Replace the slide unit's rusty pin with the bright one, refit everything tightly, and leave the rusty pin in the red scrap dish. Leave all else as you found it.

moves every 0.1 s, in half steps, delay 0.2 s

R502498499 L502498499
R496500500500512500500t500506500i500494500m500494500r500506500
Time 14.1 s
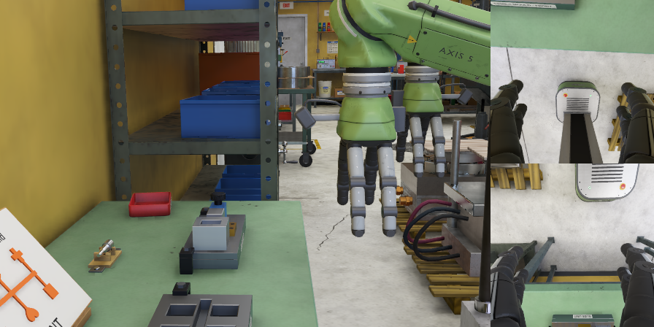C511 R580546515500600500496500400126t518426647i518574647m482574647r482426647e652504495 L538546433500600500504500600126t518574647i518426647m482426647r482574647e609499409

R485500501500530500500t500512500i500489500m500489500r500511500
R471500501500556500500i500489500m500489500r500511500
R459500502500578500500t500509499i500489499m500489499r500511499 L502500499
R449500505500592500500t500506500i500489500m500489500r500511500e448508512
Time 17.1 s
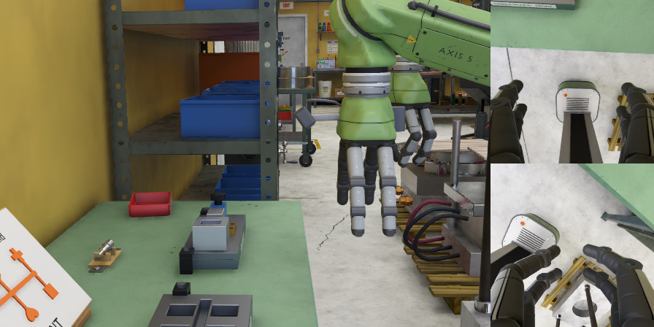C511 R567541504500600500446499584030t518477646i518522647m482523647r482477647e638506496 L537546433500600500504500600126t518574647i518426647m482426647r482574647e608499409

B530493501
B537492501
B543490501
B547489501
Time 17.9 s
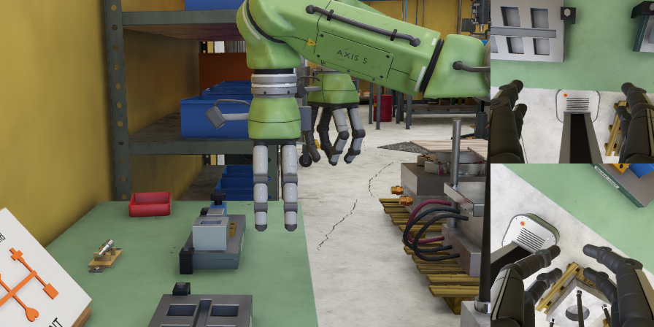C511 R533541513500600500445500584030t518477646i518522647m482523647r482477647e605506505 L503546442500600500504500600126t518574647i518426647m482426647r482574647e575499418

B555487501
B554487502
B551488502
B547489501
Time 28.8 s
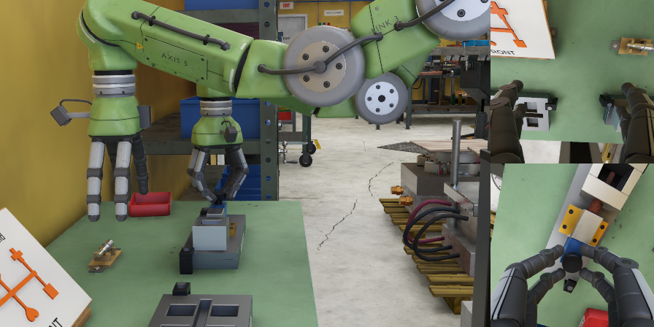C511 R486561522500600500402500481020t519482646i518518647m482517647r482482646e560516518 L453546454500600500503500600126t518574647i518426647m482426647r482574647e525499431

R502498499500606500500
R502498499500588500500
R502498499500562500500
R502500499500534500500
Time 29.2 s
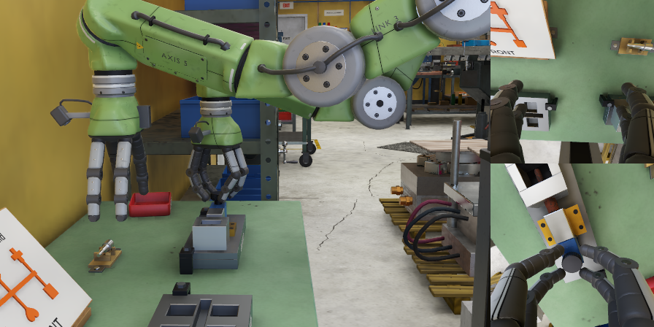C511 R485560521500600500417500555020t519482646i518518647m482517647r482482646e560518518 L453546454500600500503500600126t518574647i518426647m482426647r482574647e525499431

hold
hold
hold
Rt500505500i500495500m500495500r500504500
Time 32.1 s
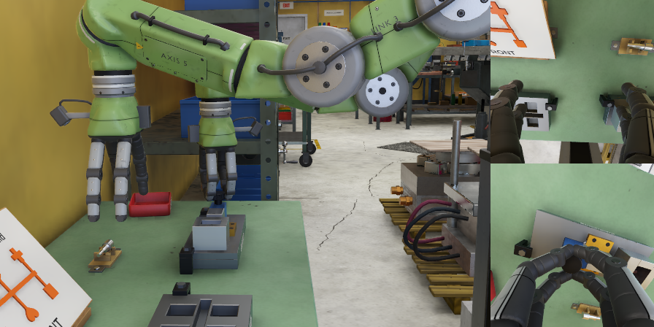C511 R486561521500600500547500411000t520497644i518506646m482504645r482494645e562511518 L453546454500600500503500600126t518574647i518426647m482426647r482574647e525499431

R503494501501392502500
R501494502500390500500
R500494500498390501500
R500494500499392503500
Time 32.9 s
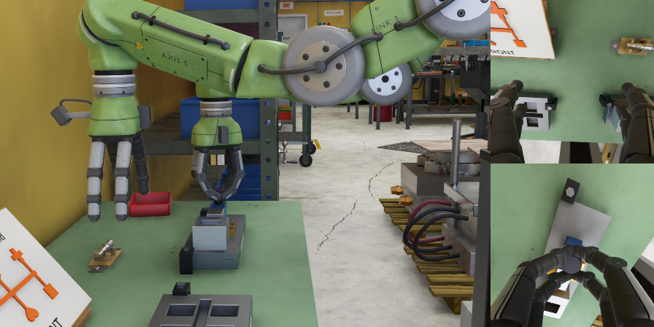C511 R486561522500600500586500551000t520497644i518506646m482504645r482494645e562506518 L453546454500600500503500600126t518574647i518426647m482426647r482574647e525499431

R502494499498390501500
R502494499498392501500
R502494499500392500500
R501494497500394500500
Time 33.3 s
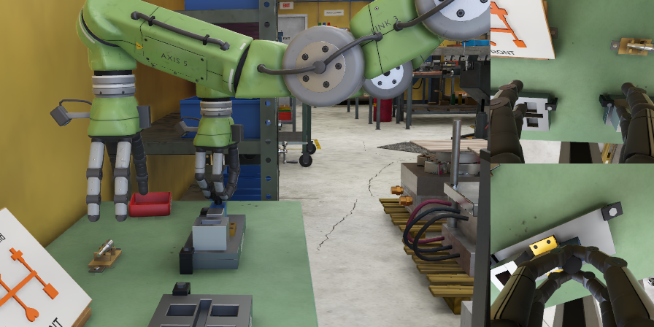C511 R486561522500600500522500598000t520497644i518506646m482504645r482494645e563503518 L453546454500600500503500600126t518574647i518426647m482426647r482574647e525499431

R501494497500412500500
R502494499498438501500
R504494498500466500500
Rt499524485i500462473m500465474r500535475
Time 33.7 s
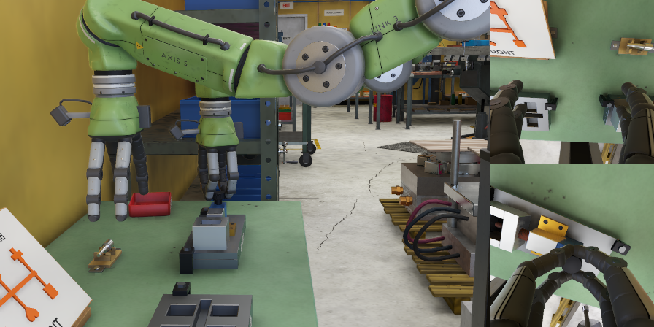C511 R485561522500600500454500589000t520497644i518506646m482504645r482494645e562500518 L453546454500600500503500600126t518574647i518426647m482426647r482574647e525499431

Rt498523485i500463474m500466475r500534476
Rt498526483i500460470m500462471r500538472
Rt498527481i500459468m500461469r500539470
R504496498t499519488i500469479m500471480r500529481
Rt499501498i500491494m500494495r500508495
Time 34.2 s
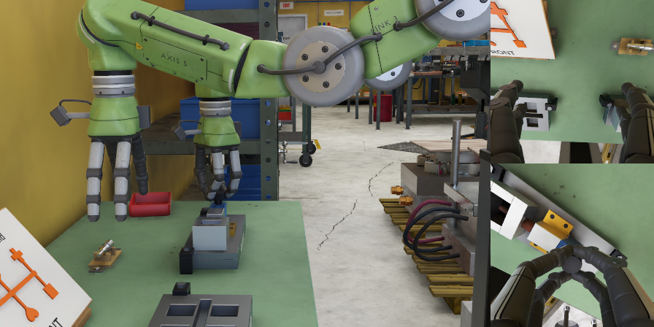C511 R485561522500600500446500584000t520497645i518506646m482504645r482494645e563500518 L453546454500600500503500600126t518574647i518426647m482426647r482574647e525499431

Rt499488501i500509500m500511501r500491501
R504498498500504500500t499487502i500511501m500513502r500489502
R504498498500522500500t499486502i500512501m500513502r500488502
R504498498500546500500t499490502i500511502m500512502r500489502
R502498499500576500500t500497501i500504501m500504501r500495501
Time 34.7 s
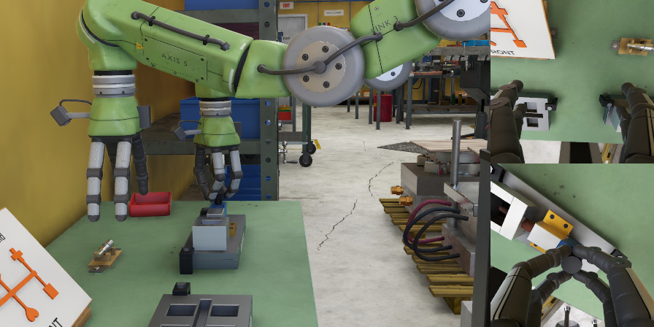C511 R485560522500600500449500586011t519486646i518513646m482512646r482488646e563500518 L453546454500600500503500600126t518574647i518426647m482426647r482574647e525499431

R500498500500598500500t500501500i500500501r500499500
R502500499500606500500i500498500m500498500r500502500
R502500499500608500500
R502498499499610498500t500501500
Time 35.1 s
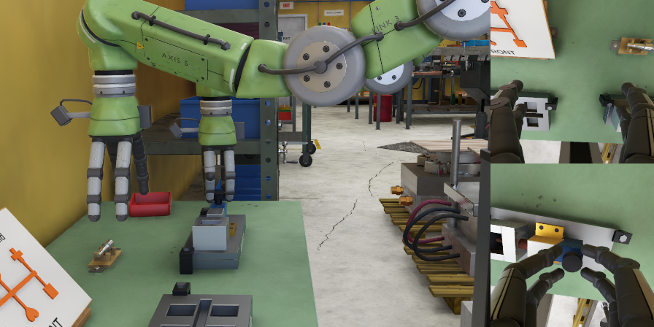C511 R486560522500600500506500600022t519481647i518519647m482519647r482481647e563503518 L453546454500600500503500600126t518574647i518426647m482426647r482574647e525499431

R502498499500610500500
R504498498502610499500
R502498499501608497500
R502498499499608498500
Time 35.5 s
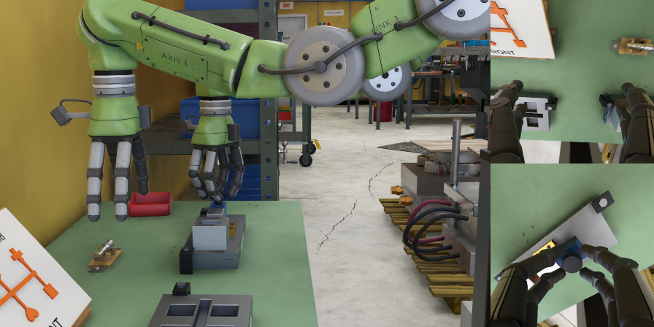C511 R486560522500600500576501564020t519482647i518518647m482518647r482482647e562506518 L453546454500600500503500600126t518574647i518426647m482426647r482574647e525499431

R502498499500610500500
R502498499500610500500
R502498499500610500500
R502500499500610500500
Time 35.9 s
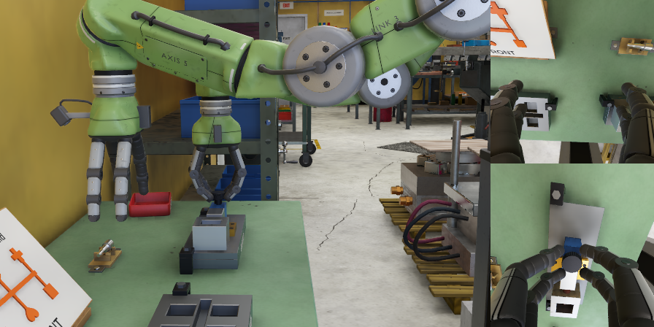C511 R486560522500600500599500489020t519482647i518518647m482518647r482483647e562509518 L453546454500600500503500600126t518574647i518426647m482426647r482574647e525499431

R502500499500608500500
R502498499499608498500
R502498499499610498500
R502500499501610497500
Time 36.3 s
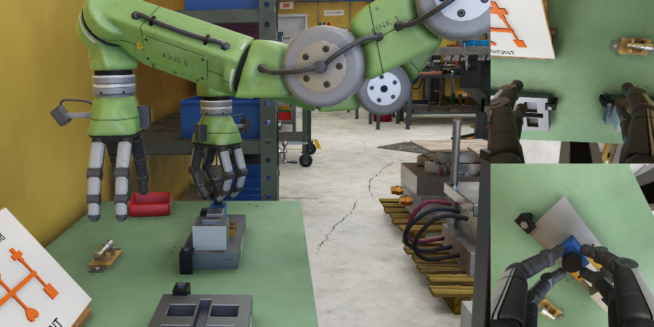C511 R486560522499600500560500420020t519482647i518518647m482518647r482483647e561512518 L453546454500600500503500600126t518574647i518426647m482426647r482574647e525499431

R502498499500610500500
R502498499500610500500
R502500499500608500500
R500500500500608500500
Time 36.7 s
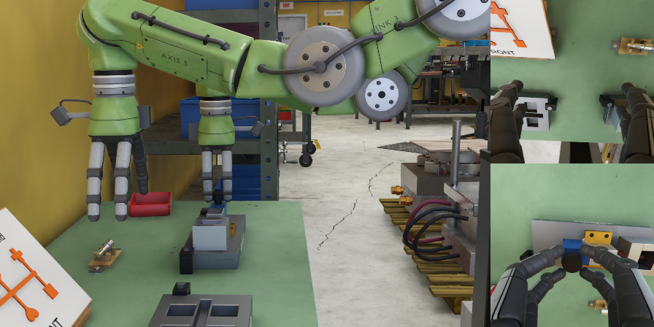C511 R486560522500600500483500401020t519482647i518518647m482518647r482483647e561515518 L453546454500600500503500600126t518574647i518426647m482426647r482574647e525499431

R502498499499610498500
R502498499499610498500
R502498499500608500500
R502498499500608500500
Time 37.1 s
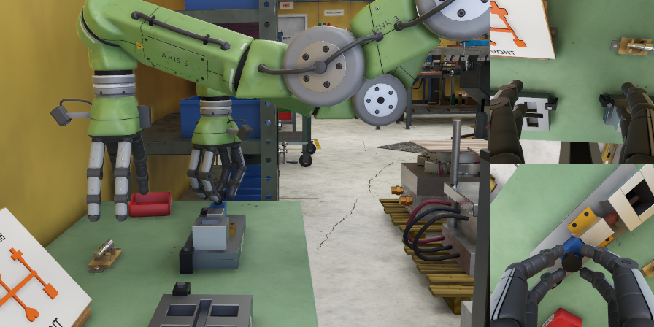C511 R485560521500600500417500445020t519482647i518518647m482518647r482483647e560517518 L453546454500600500503500600126t518574647i518426647m482426647r482574647e525499431

R502498499500610500500
R502500499500610500500
R502498499500606500500
R503498501499586498500
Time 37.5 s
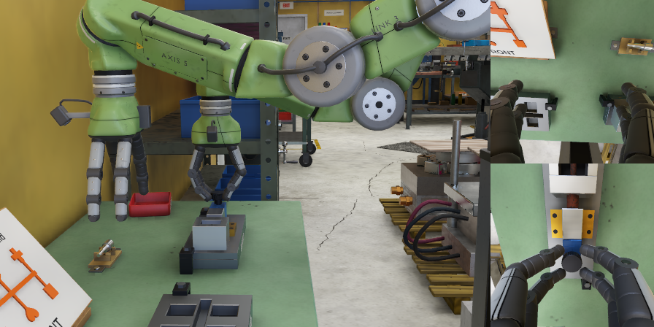C511 R485560522500600500403500522020t519482647i518518647m482518647r482483647e560519518 L453546454500600500503500600126t518574647i518426647m482426647r482574647e525499431

R502498499500562500500
R502500499500534500500
hold
hold
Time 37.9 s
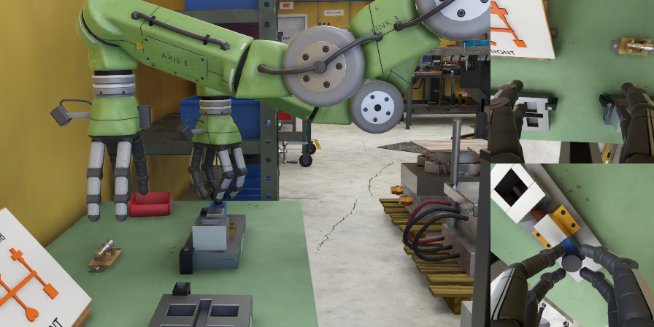C511 R485560521500600500430500571020t519482647i518518647m482518647r482483647e559520518 L453546454500600500503500600126t518574647i518426647m482426647r482574647e525499431

hold
Rt500505500i500494500m500494500r500505500
hold
Rt500505500i500494500m500494500r500505500
Rt500505500i500494500m500494500r500506500
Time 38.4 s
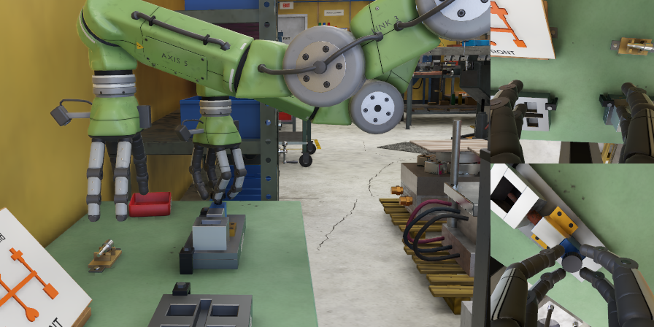C511 R485560522500600500431500573015t519485647i518516647m482516647r482484647e559520518 L453546454500600500503500600126t518574647i518426647m482426647r482574647e525499431

Rt500505500i500494500m500494500r500505500
Rt500505500i500494500m500494500r500506500
Rt500500499i500494499m500498499r500506499
R502498499500496500500t500507497i500489495m500489495r500510496
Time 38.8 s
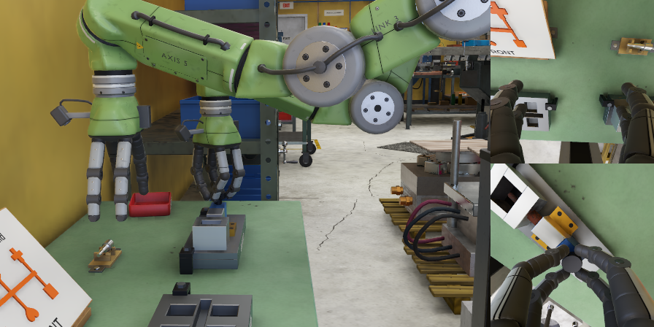C511 R485560522500600500431500573003t519490647i518509648m482509648r482490647e559520518 L453546454500600500503500600126t518574647i518426647m482426647r482574647e525499431

R502500499500478500500t500520489i500472483m500471482r500527483
R502498499500454500500t500531481i500459468m500458468r500541469
R502496499501426502500t499532478i500456463m500456464r500543464
R503496496501404502500t499528480r500542466
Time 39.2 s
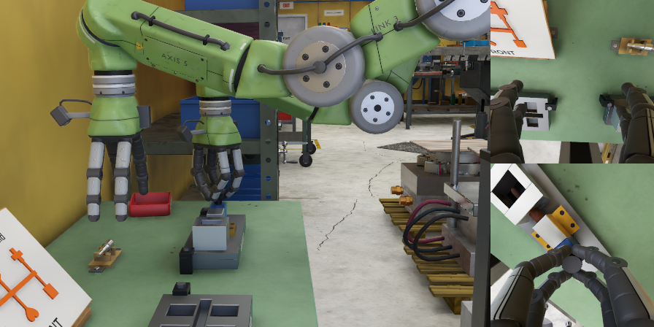C511 R485561522500600500420501560000t519496645i518506646m482504645r482494645e559519518 L453546454500600500503500600126t518574647i518426647m482426647r482574647e525499431

R504496498501394502500i500457465
R504494498500390500500
R504496498500390500500
R502496499500392500500m500459466e500484500 Le498502501
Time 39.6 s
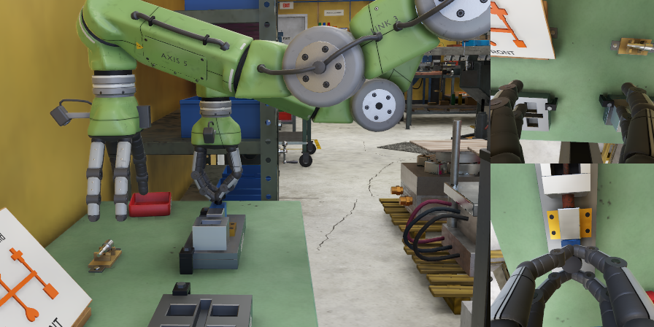C511 R485561522500600500401500489000t519497644i518506646m482504645r482494645e560518518 L453546454500600500503500600126t518574647i518426647m482426647r482574647e525499431

R504494498500392500500
R504496498501392502500
R503496501499392503500
R503494501500390500500
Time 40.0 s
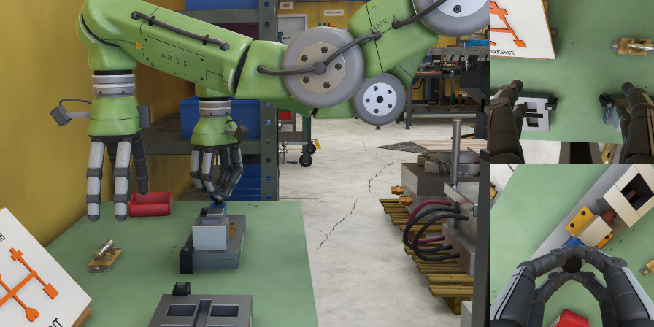C511 R485561521500600500439500421000t519497644i518506646m482503645r482494645e561515518 L453546454500600500503500600126t518574647i518426647m482426647r482574647e525500431

R503496501500390500500
R503496501501392502500
R503494501501392502500
R503494501501392502500
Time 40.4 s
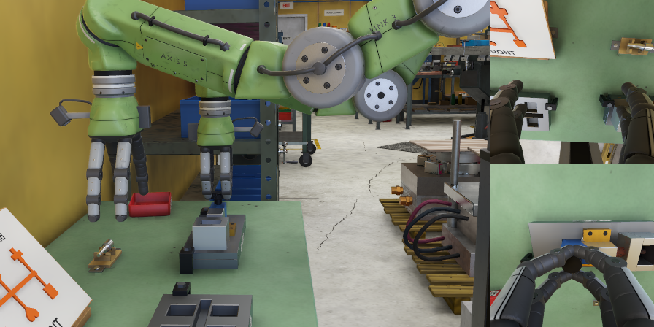C511 R485560521500600499516499401000t519497644i518506646m482504645r482494645e561513518 L453546454500600500503500600126t518574647i518426647m482426647r482574647e525500431

R503496501501390502500
R503496501501390502500
R503494501501392502500
R500494500500392500500
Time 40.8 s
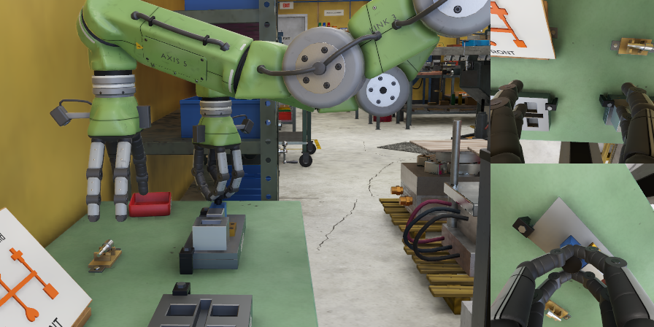C511 R486560521500600500582500443000t519497644i518506646m482504645r482494645e562511518 L453546454500600500503500600126t518574647i518426647m482426647r482574647e525499431

R500494500500392500500
R500494500499392503500
R500492500499392503500
R500492500501390502500
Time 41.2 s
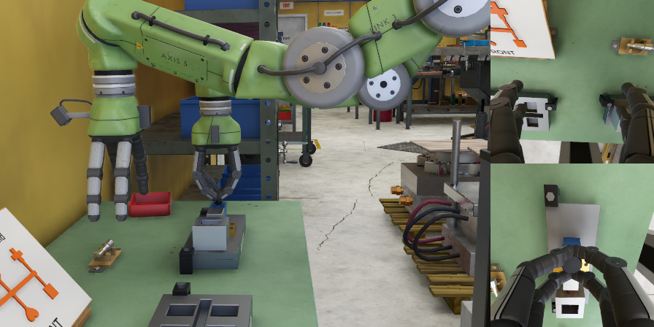C511 R486560521500600500598500520000t519497644i518506646m482504645r482494645e562508518 L453546454500600500503500600126t518574647i518426647m482426647r482574647e525499431

R500492500501390502500
R502490499501392502500
R502490499498392501500
R502490499498392501500
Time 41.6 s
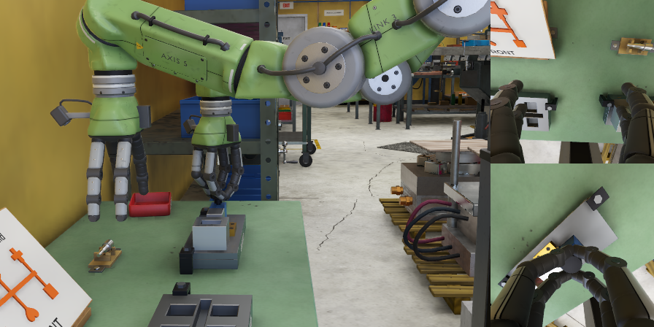C511 R486560522500600500553500585000t519497644i518506646m482503645r482494645e562506518 L453546454500600500503500600126t518574647i518426647m482426647r482574647e525499431

R502490499501392502500
R501488497501394502500
R501488497500414500500
R502490499498438501500
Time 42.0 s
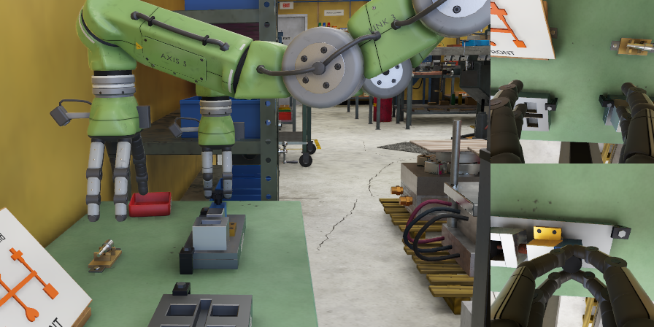C511 R485560522500600500477500597000t519497644i518506646m482504645r482494645e563503518 L453546454500600500503500600126t518574647i518426647m482426647r482574647e525500431

R502490499498466501500
hold
hold
R504490498501500502500t499527481m500460467
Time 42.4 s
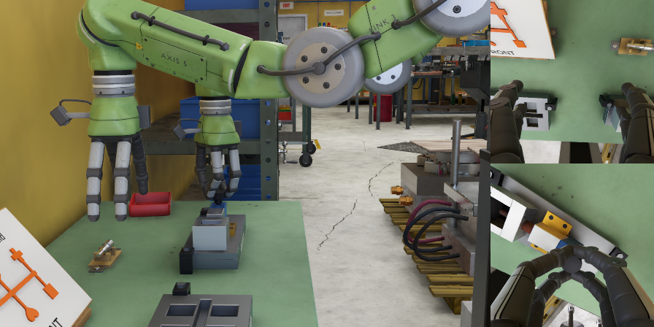C511 R485560522500600499449501586000t519497644i518506646m482503645r482494645e562502518 L453546454500600500503500600126t518574647i518426647m482426647r482574647e525500431

R504492498t499518488i500468477m500470478r500532478
R504494498t499501498i500491494m500493495r500509494
R504496498500504500500t499488502i500509500m500512501r500491500
R504496498500522500500t499487502i500512501m500513502r500489501
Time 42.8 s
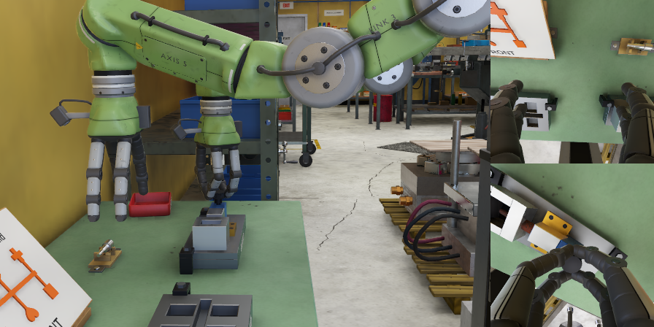C511 R485560522500600500449500586000t520496644i518506646m482504645r482494645e563502518 L453546454500600500503500600126t518574647i518426647m482426647r482574647e525499431

R504496498500544500500i500513501m500514502r500488501
R504498498499570498500t499492502i500511502m500512502r500490502
R504502498499590498500t500498501i500504501m500504501r500496501
R502500499501600497500i500500501m500500501r500500501
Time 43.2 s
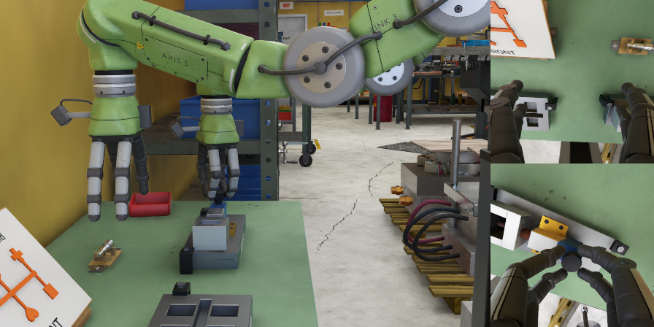C511 R486560522499600499478500598019t519483646i518518646m482518647r482482646e563503518 L453546454500600500503500600126t518574647i518426647m482426647r482574647e525499431

R502500499501602497500i500498500m500498500
R502500499500602500500
R504500498500602500500
R504498498500602500500
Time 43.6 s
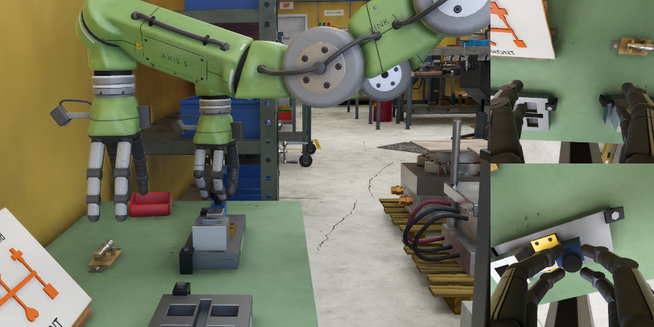C511 R485560522500600500551500586020t519482647i518518647m482518647r482482647e562506518 L453546454500600500503500600126t518574647i518426647m482426647r482574647e525499431

R502498499500602500500
R502500499499604498500
R500498500499604498500
R502498499502602499500
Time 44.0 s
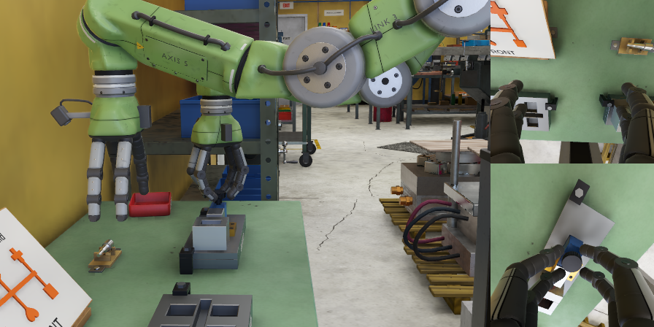C511 R485560522500600499596500527020t519482647i518518647m482518647r482482647e562508518 L453546454500600500503500600126t518574647i518426647m482426647r482574647e525500431

R502498499502602499500
R504500498500602500500
R502498499500602500500
R502498499499602498500
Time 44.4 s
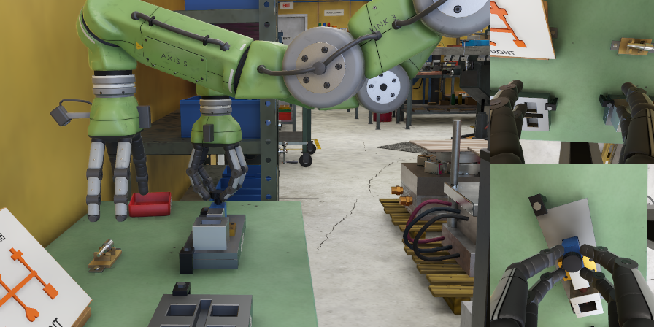C511 R485560522500600500588500453020t519482647i518518647m482518647r482482647e562511518 L453546454500600500503500600126t518574647i518426647m482426647r482574647e525500431

R500498500500602500500
R502500499500602500500
R502500499500598500500
R502498499499582498500
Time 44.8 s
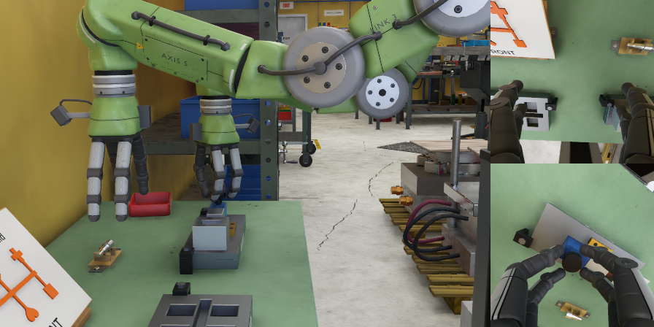C511 R485560522500600500532500405020t519482647i518518647m482518647r482482647e561513518 L453546454500600500503500600126t518574647i518426647m482426647r482574647e525500431

R502498499500560500500
R503498501500532500500
hold
R502498499
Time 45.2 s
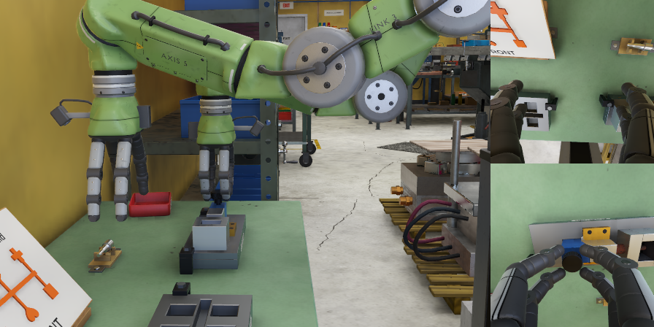C511 R486560522500600500487500401020t519482647i518518647m482518647r482482647e561515518 L453546454500600500503500600126t518574647i518426647m482426647r482574647e525500431

hold
Rt500504500i500496500m500496500r500504500
Rt500506500i500494500m500494500r500506500
Rr500506500
Rt500506500i500494500m500494500r500506500
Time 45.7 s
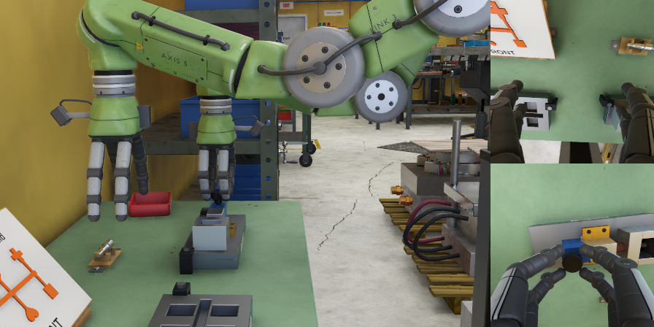C511 R486560522500600500486500401014t519485647i518515647m482515647r482485647e561514518 L453546454500600500503500600126t518574647i518426647m482426647r482574647e525499431

Rt500506500i500494500m500494500r500506500
Rt500506500i500494500m500494500r500506500
Ri500498499m500497499r500503499
Rt500513493i500480490m500480490r500520490
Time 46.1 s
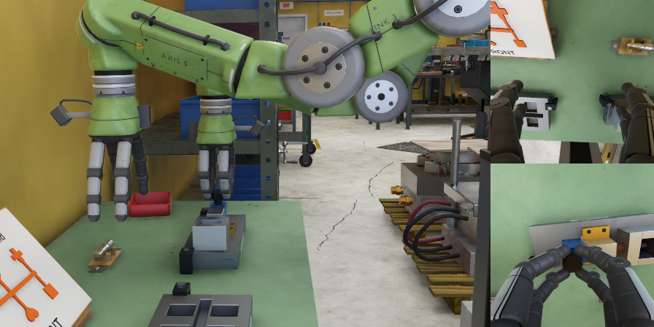C511 R486560522500600500487500401003t519491647i518510648m482511648r482489648e561514518 L453546454500600500503500600126t518574647i518426647m482426647r482574647e525499431

R502500499500496500500t500524484i500464476m500464475r500536475
R502498499500480500500t499529481i500459470m500457469r500543469
R502496499500458500500t499529479i500458467m500458467r500542467
R502494499501430502500t499528480m500460468r500541468
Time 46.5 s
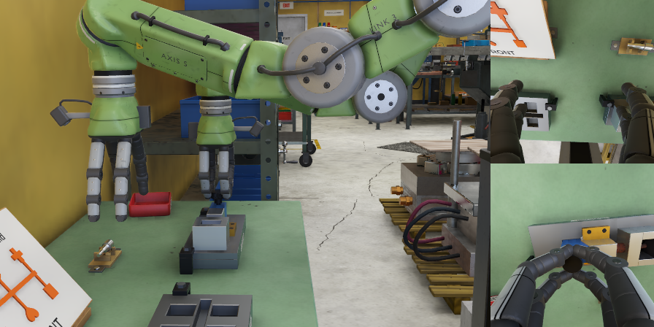C511 R485560522500600500493500400000t519496645i518507646m482505645r482495645e561514518 L453546454500600500503500600126t518574647i518426647m482426647r482574647e525500431

R503492501501410502500t499528480i500457467m500459468r500541467
R503494501501402502500t499529479i500457465m500459466r500542465
R502494499501400502500
R503494501501400502500
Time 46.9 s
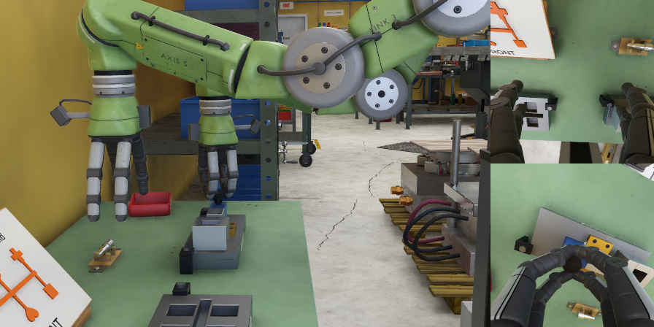C511 R485560521500600500551500414000t520497645i518506645m482505645r482495645e561513518 L453546454500600500503500600126t518574647i518426647m482426647r482574647e525500431

R503492501500400500500r500542466
R503492501500398500500
R502492499499398503500
R503492501499400503500
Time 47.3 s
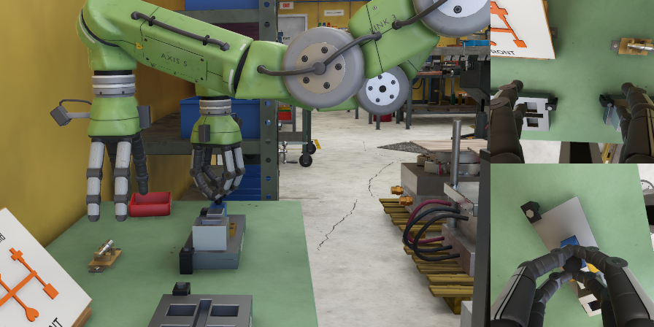C511 R486560521501600500596499472000t520497645i518506645m482505645r482495645e561510518 L453546454500600500503500600126t518574647i518426647m482426647r482574647e525500431

R502492499501400502500
R502490499501400502500m500459466
R502490499500400500500
R502490499498400501500
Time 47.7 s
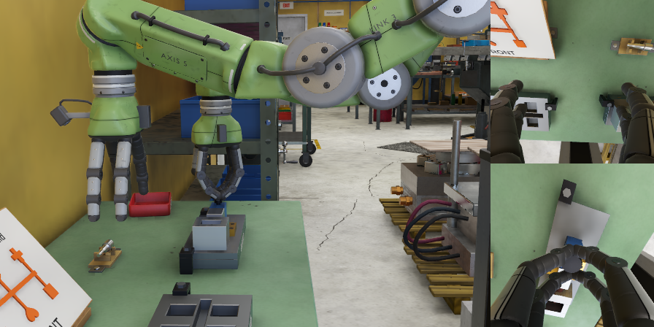C511 R486560521500600500590500544000t520497645i518506645m482504645r482495645e562508518 L453546454500600500503500600126t518574647i518426647m482426647r482574647e525500431

R502492499498398501500
R504498500500398500500
R502498499501404502500
R502498499501420502500
